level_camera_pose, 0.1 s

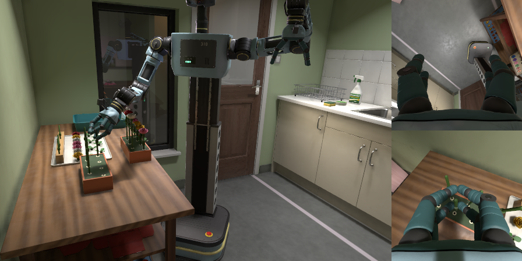R -417 357 1082, -49 64 -59, -78 0 63, 0, tips 19 -5 131, 19 8 131, -19 8 131, -19 -11 131. L 369 31 1077, 0 100 0, -96 0 26, 112, tips 19 66 131, 19 -66 131, -19 -66 131, -19 66 131. Base. Camera 578, 1 29 96, 100 -3 0
R396589521451564441422500563000t500500500i500500500m500500500r500500500 L592508519500600500404500526112t500500500i500500500m500500500r500500500 B500500500

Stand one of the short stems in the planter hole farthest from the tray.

R403596509456564437418500558000t500502499i500498499m500497499r500504498
